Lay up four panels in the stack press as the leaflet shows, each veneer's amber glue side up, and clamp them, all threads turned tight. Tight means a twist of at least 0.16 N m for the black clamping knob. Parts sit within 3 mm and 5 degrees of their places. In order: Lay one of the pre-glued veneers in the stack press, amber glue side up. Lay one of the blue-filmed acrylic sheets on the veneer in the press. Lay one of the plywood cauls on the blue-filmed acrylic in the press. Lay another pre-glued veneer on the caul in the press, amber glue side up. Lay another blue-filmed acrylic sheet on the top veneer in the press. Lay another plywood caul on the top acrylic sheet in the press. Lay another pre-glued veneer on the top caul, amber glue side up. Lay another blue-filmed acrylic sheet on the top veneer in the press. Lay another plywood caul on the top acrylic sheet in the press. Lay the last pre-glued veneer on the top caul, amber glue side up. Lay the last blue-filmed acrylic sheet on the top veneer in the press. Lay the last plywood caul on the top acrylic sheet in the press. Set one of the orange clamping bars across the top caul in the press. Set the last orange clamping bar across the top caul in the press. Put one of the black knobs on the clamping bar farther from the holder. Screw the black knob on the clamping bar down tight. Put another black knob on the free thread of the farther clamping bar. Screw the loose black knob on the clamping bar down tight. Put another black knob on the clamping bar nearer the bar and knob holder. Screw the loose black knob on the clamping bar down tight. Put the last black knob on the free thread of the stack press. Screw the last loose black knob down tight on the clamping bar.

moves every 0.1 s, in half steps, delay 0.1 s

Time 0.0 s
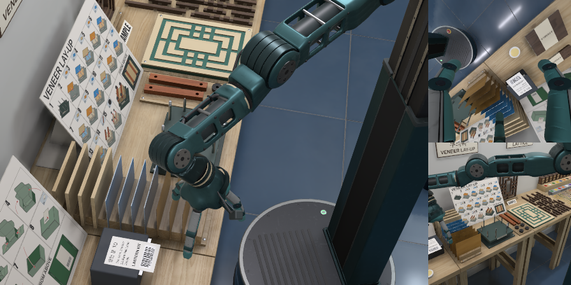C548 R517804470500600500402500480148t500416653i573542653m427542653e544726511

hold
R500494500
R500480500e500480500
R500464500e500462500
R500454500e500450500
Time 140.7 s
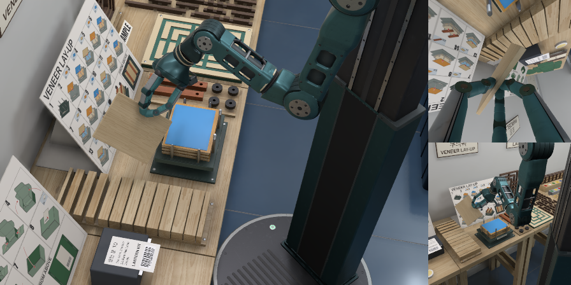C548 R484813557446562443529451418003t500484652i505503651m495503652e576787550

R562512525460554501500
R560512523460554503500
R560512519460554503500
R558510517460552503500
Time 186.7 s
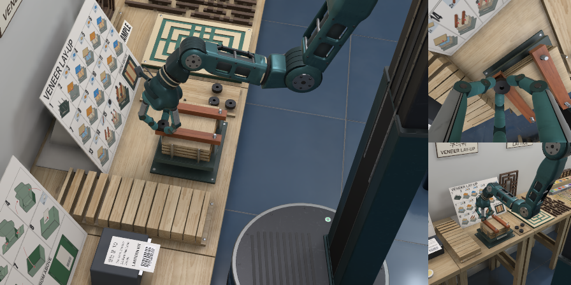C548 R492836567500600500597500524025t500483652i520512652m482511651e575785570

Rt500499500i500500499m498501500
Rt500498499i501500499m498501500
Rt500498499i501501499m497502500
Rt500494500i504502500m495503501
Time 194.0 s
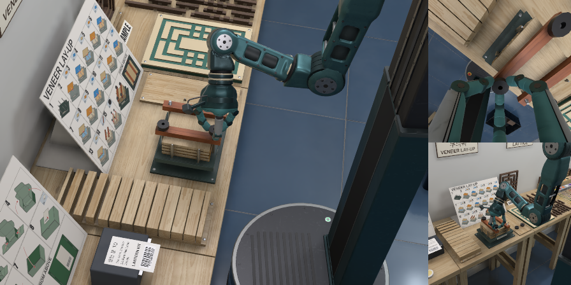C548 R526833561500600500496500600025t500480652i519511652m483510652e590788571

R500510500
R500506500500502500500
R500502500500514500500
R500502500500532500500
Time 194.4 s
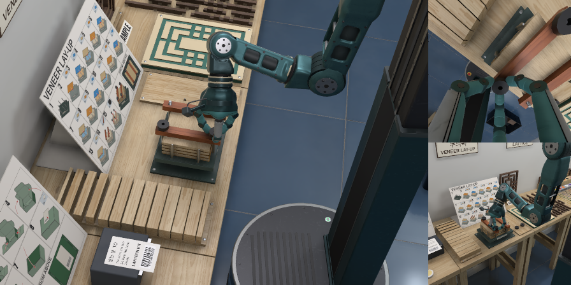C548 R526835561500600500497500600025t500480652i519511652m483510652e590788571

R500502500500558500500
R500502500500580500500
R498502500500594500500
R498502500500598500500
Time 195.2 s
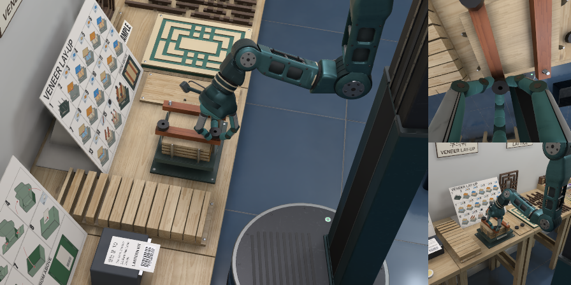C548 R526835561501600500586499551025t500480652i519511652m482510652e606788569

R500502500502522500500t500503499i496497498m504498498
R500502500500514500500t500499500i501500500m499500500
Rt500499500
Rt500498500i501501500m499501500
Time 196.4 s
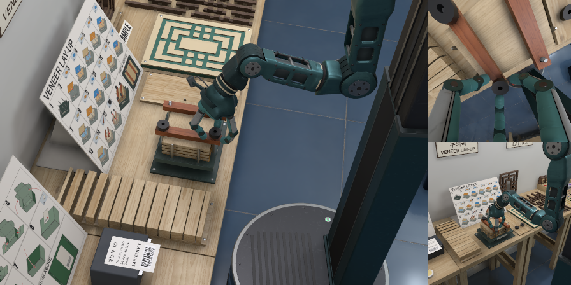C548 R526835562500600500594500533043t500470652i526515652m474515652e608788570

R503496532500432500500
R489498544500430500500
R493500550500430500500t500503500
R507502546500430500500
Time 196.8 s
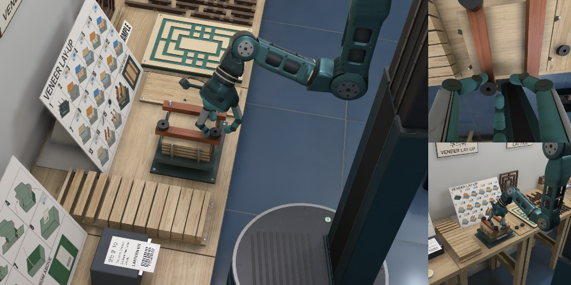C548 R526835568500600500567500574046t500467653i526515652m474515652e603788569

R521502532500430500500t500505499
R534500511500436498500t500506498
R540502477500458496500
R529502453502482498500t500498501
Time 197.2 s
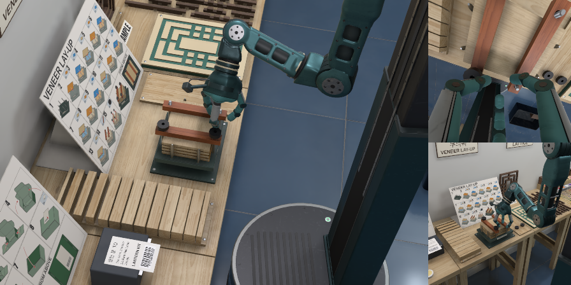C548 R530835574499600500527500596040t500475651i526515652m474515652e597788570

R501502446t500495502
R473502457t500492503
R450502481t500491503
R442502505t500491503
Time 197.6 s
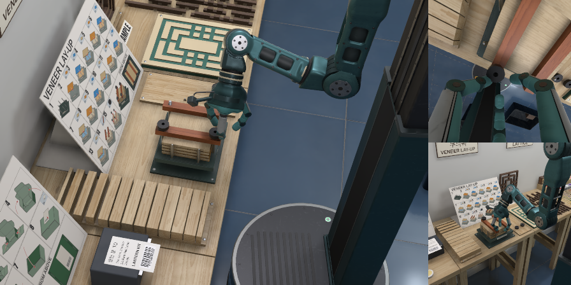C548 R531835564501600500522500597042t500472652i526515652m474515652e599788570

R453502531t500497501
R477502546
R511500546t500502499
R537498535t500504499
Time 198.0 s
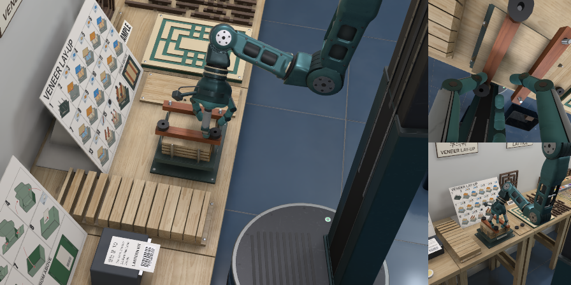C548 R523836571500600500523500597047t500465654i526515652m474515652e591788571

R554500507t500505499
R560502475t500504499
R537502451
R507502442t500493502
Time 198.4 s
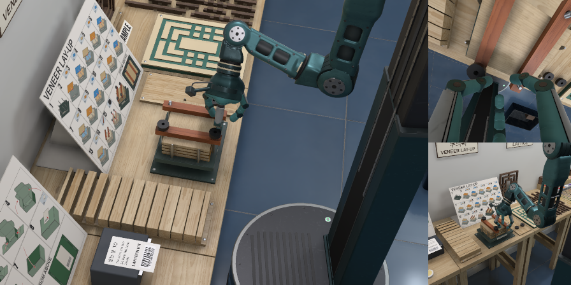C548 R532835572500600500524500597039t500476651i526515652m474515652e597788570

R473502455t500491502
R450502479t500490503
R444502507t500493502
R453502527t500498501
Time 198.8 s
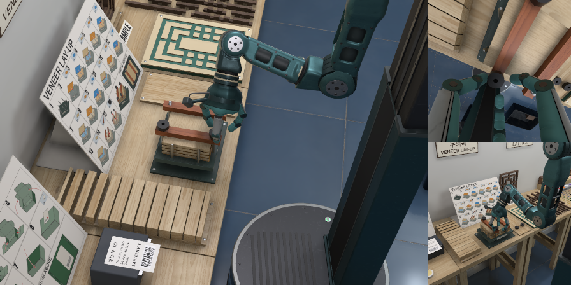C548 R527835564500600501523499597046t500466653i526515652m474515652e596788570

R481500542t500501500
R511498546t500502499
R537498531t500504499
R554500509t500507498
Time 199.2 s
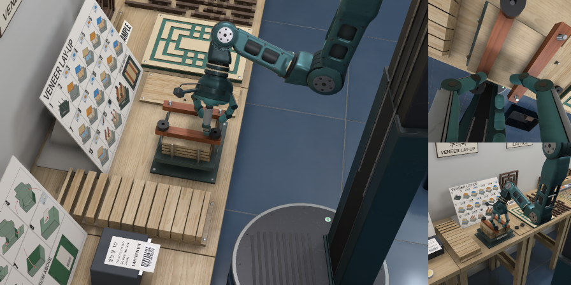C548 R524835573499600500524500597048t500463654i526515652m474515652e591788572

R560502477t500507498
R543502451
R507502444t500494502
R475504454t500491503
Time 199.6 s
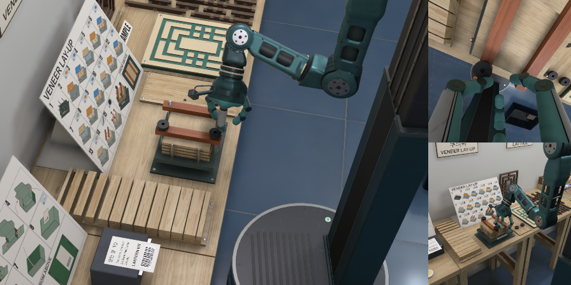C548 R533835569500600501524499597038t500478649i526515652m474515652e599788569

R450502477t500489504
R440502503t500490503
R451502529t500496501
R477500546
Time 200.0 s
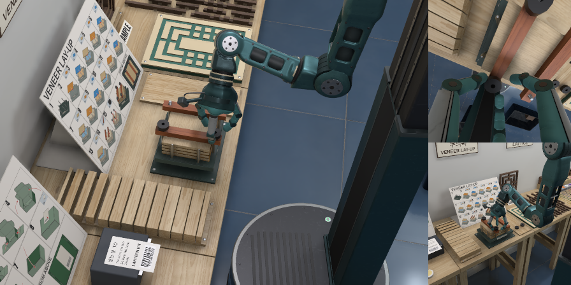C548 R524836566500600501523499597047t500465653i526515652m474515652e594788570

R513498544t500503499
R537498533t500504499
R552500505500500500500t500506499
R558502475t500505499
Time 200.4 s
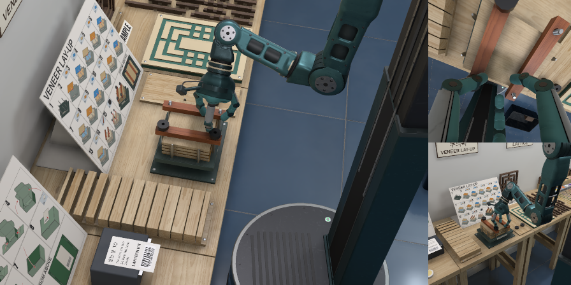C548 R526836575499600501524499597044t500470652i526515652m474515652e592788572

R537502451t500498501
R507502442t500493502
R475502456t500490503
R450502477t500488503
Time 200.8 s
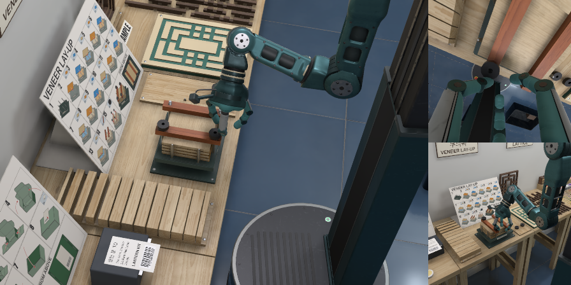C548 R533836566500600500524500597039t500476650i526515652m474515652e600788569

R446502501t500490503
R458502521
R477500536
R487498536t500504499
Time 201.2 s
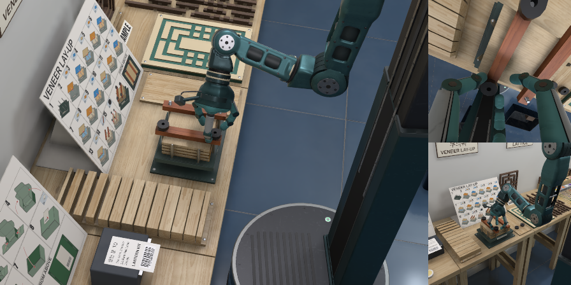C548 R523836567500600500523500597047t500464654i526515652m474515652e593788571

R486498494t500505498
R485500448t500506498
R509500444
R535500467t500501500
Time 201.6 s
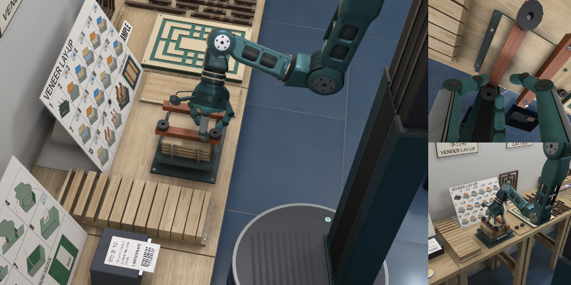C548 R521836564500600501523499597045t500469652i526515652m473516653e589788571

R532498485
hold
R504500500
hold
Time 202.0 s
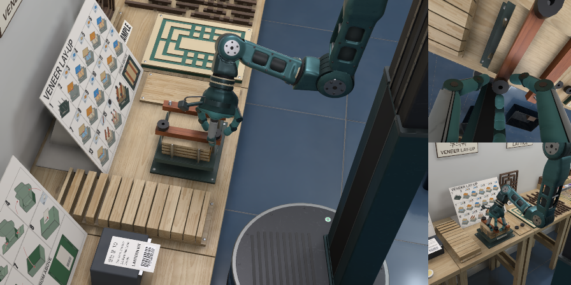C548 R526836561500600500523500597044t500470652i526515652m474515652e595788570

hold
hold
hold
hold
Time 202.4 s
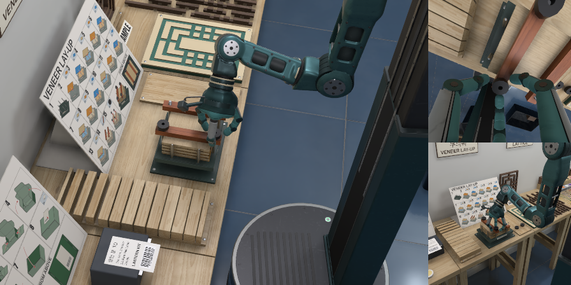C548 R526836561500600500523500597044t500470652i526515652m474515652e595788570

R518500508
R530500515
R514500516
R488500516
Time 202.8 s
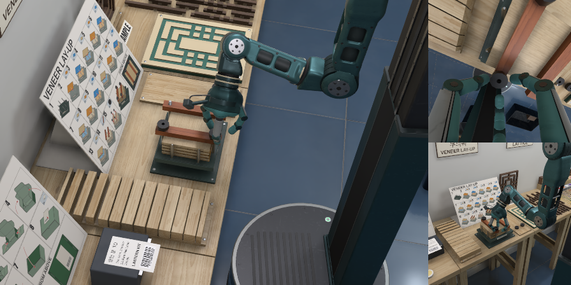C548 R530836563500600500523500597044t500470652i526515652m474515652e598788570

R468500517
R462500521
R467500535t500505499
R479502540t500506499
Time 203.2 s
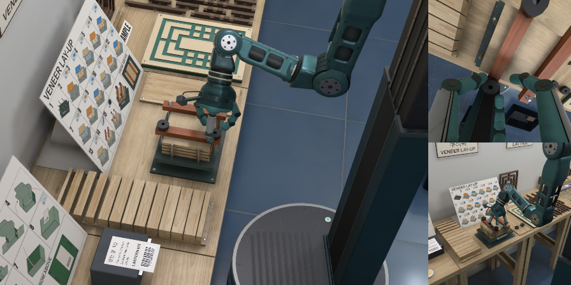C548 R524836567500600500523500597047t500465653i526515652m474515652e593788571

R484500500t500507499
R489500454t500506499
R529500453t500501500
R566500479t500498500
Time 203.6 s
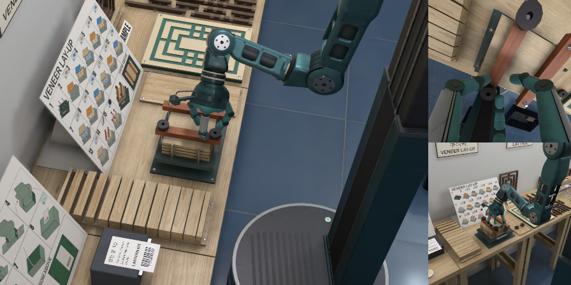C548 R521836564500600500523500597042t500472652i526515652m474515652e590788571

R546500501
R502500512
R470500519
R462500525
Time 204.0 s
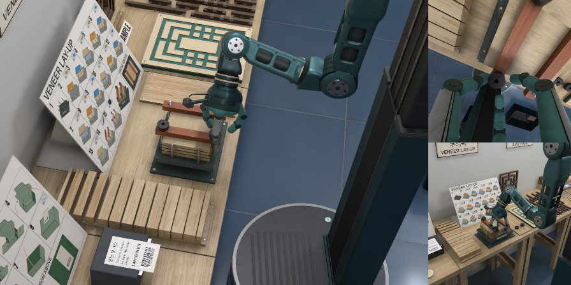C548 R528836564500600500523500597045t500468653i526515652m474515652e597788570

R467500537t500504499
R479500538t500506498
R484500498t500507498
R489500454t500507499
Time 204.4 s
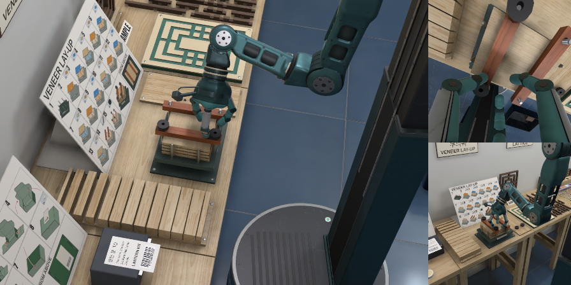C548 R522836570500600500524500597045t500468652i526515652m474515652e591788572

R529500455t500501500
R564500481
R546500501t500498500
R502500512t500499500
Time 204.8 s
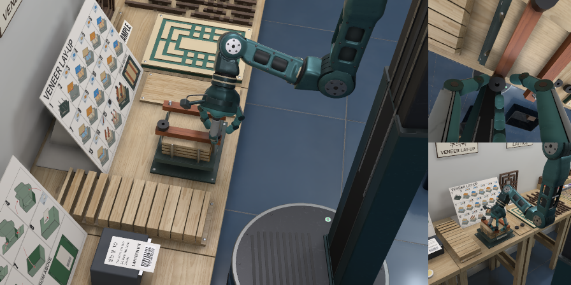C548 R529836563500600500523500597044t500470652i526515652m474515652e596788570

R470500519
R462500525
R467500537t500504499
R479500538t500507499
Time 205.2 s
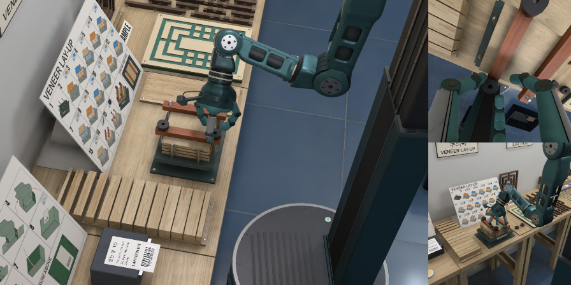C548 R524836567500600500523500597048t500464653i526515652m474515652e593788571

R482500498t500508499
R485498454500494500500t500506499
R511500448500460500500t500501500
R537500469500432500500t500502500i499499500m502499500
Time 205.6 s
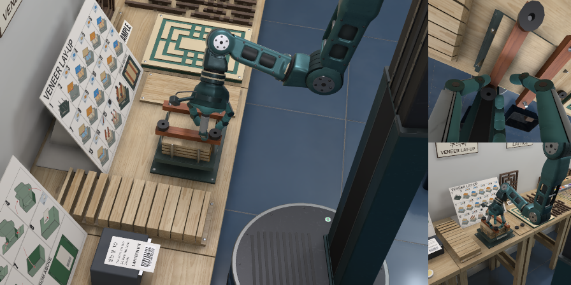C548 R521836564500600500519500598043t500472652i526515652m473515652e589788571

R532500485500446500500t500504500i497498500m501500500
hold
Rt500504500i497498500
Rt500504500i497498500
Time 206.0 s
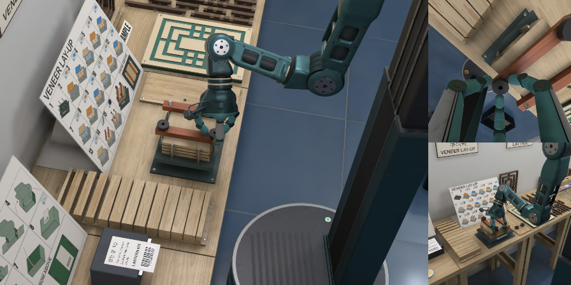C548 R526836561500600501489499599037t500476652i524514652m474515652e589788571

Rt500504500i497498500
Rt500504500i497498500
Rt500499500i497498500
Rt500502499i497498499m504498499
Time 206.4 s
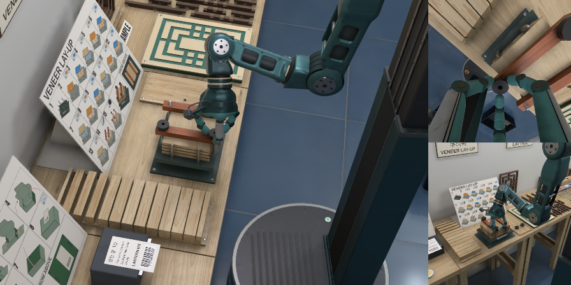C548 R526836561500600501489500599034t500479653i521512652m474515652e589788571

Rt500506497i493496497m508495497
hold
Rt500506498
Rt500507498i492495497m504498499
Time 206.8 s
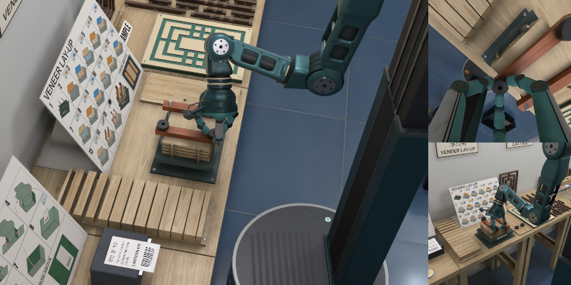C548 R526836561500600500489500599027t500480652i520511652m480511650e589788571

Rt500508497i490494496m506497498
Rt500509496i490494495
Rt500510495i487493493m508495496
Rt500512495i486492493m510494496
R502498500500504500500i485491493m511494495
R502498500500522500500t500512495
R502500500500544500500
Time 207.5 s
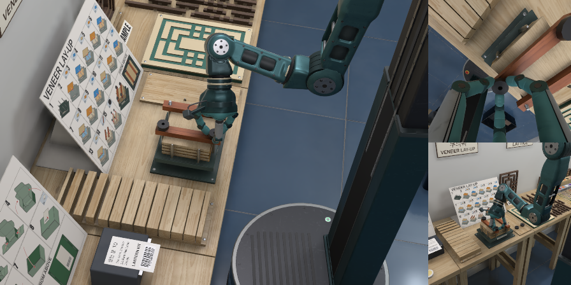C548 R526836561500600501491499600026t500481652i519511652m481511650e589788571

R502500500500564500500
R502498500500576500500
R502498500500586500500
R500500500500592500500
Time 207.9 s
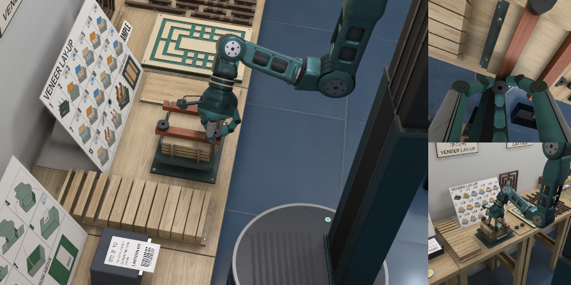C548 R526836561501600500538499593026t500481652i519511652m481511650e596788570

R500500500500590502500
R500500502502584502500
R502500502500572500500
R502500502500560500500
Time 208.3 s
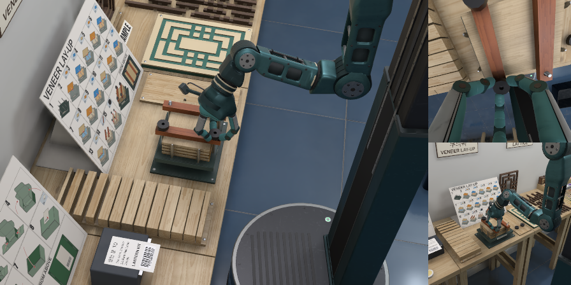C548 R525836561500600501584499554025t500482652i519511652m481511650e605788569

R504500500500536500500
Rt500507497i490494495m510495496
Rt500503499i497498499m504498499
R504498496500504500500t500499500i501500500m501500500
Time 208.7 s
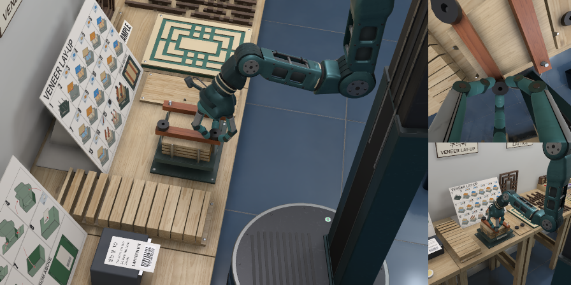C548 R525836562500600500593500536025t500482652i518510652m479512651e607788570

Rt500499500i501501500m499500500
Rt500499500i501500500m499501500
Rt500498499i501501499m498501499
Rt500496499i503502499m497502500
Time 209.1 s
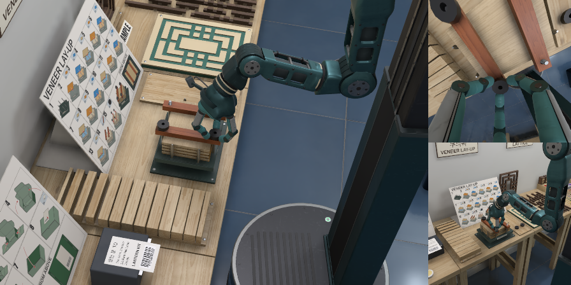C548 R526836562500600500594500535030t500479652i521512653m478512651e608788570

Rm498501500
Rt500497500m500500501
R500498500t500497501
R500492502t500497501i501500501m500500501
R500482506t500497501m499501501
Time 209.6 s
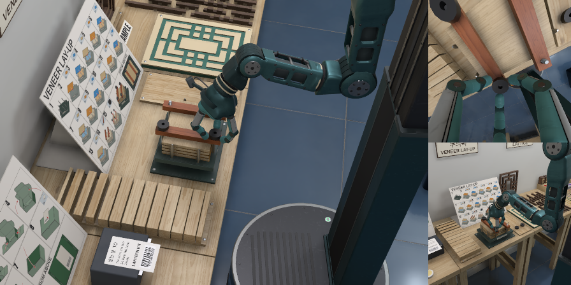C548 R526836561500600500594500535037t500475652i524514652m477513651e608788570

R498470522498500498500
R499462544498500494500
R499468576498498492500t500499500
R498482602498496492500i501500500
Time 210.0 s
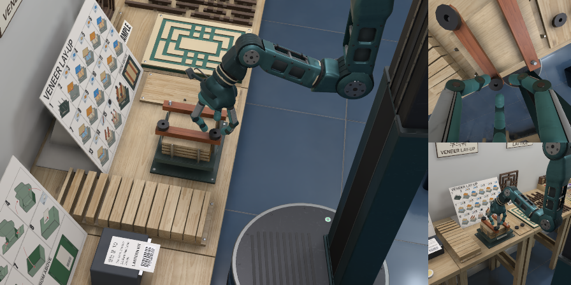C548 R526830566502600499594499535040t500472653i524514653m476514652e605788569

R498502620498490492500
R502522626498484492500
R504538626498478494500
R508550622500474498500
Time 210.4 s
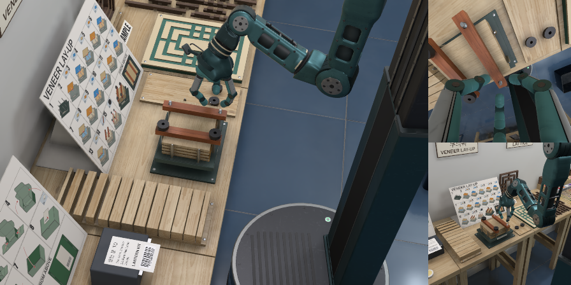C548 R525830590508600498591494541041t500471653i525514653m476514652e595788571

R512558620502472502500
R514562614502470506500
R514560602502472510500
R514552586504476512500
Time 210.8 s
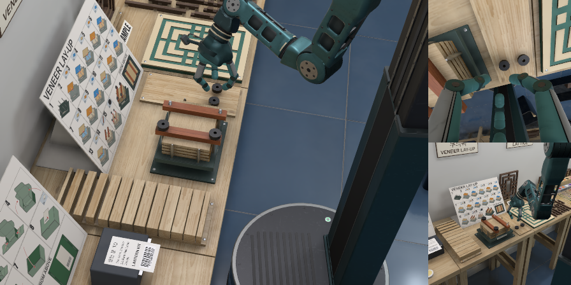C548 R527842615507600498581495558041t500471653i525514653m476514652e586786582

R513538562504482510500
R509524538504488506500
R504510518
hold
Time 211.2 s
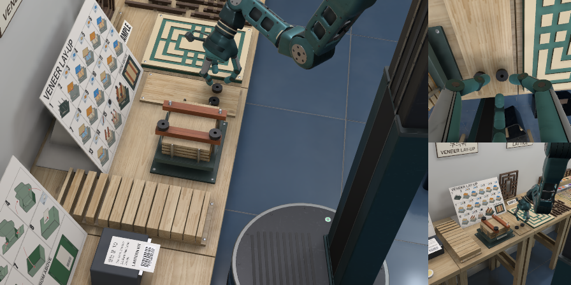C548 R529850629501600500572500569041t500471653i525514653m476514652e582784590

hold
R500500498
hold
hold
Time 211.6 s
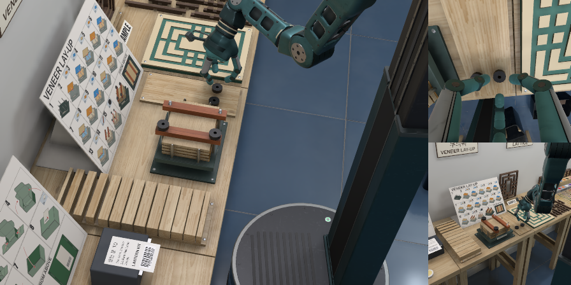C548 R529851630500600501572499569041t500471653i525514653m476514652e582784590

R500508500
R500516498
R500528498500498502500
R500536498
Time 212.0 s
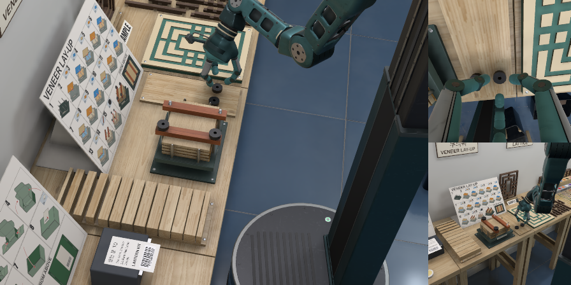C548 R529853630500600501572499569041t500471653i525514653m476514652e582784590

R500538500
R500536500t500503500i497498500m502499500
R500524500t500505500i495497500m504498500
R500512500t500505500
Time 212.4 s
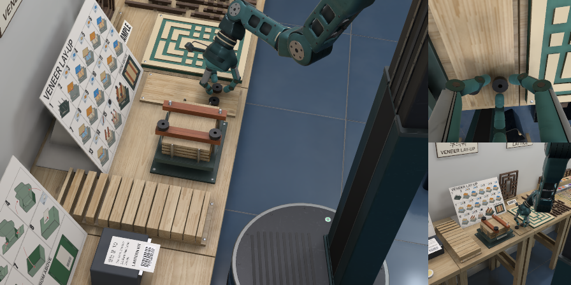C548 R529861630500600500571500570038t500473653i524514653m477513652e581783592

R500506500t500505500i495497500m504498500
Rt500505500i495497500m504498500
Rt500505500i495497500m504498500
Rt500502499i496498498m503498499
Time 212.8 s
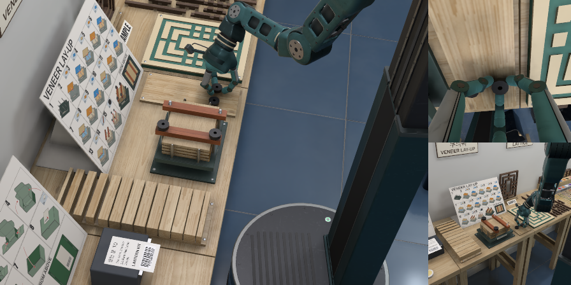C548 R529862630499600501572500570028t500479653i519511653m480511653e581783592

R500502498498500500500t500507496i490494494m509495495
Rt500512494i484491491m515491492
Rt500513494i483490491m516491491
R500498500
R500490500
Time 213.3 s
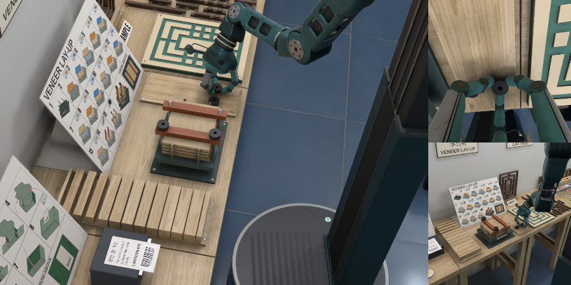C548 R529862629500600500572500570025t500480652i518511652m482511652e581783593

R498478498
R488462490498496500500
R476446478496492500500
R459436459492486500500
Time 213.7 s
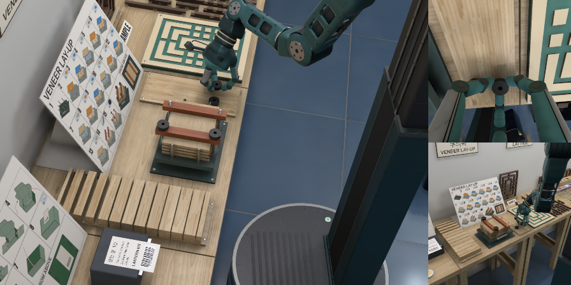C548 R528857629499600499571501571025t500480652i518511652m482510652e581783591

R443432443490478500500
R431432429490472502500
R425434423492468502500
R424440417494462502500
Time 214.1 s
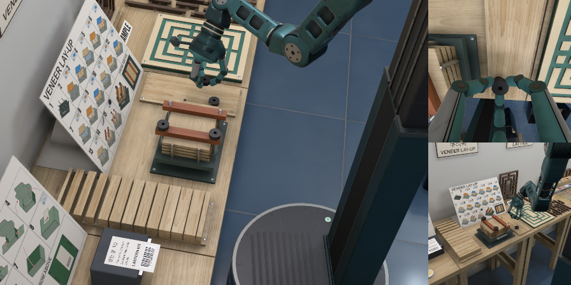C548 R518843617500600494560505580025t500480652i518511652m482510652e577783590

R426446417498456504500
R435458421502450504500
R445470427506446504500
R459486441508448504500
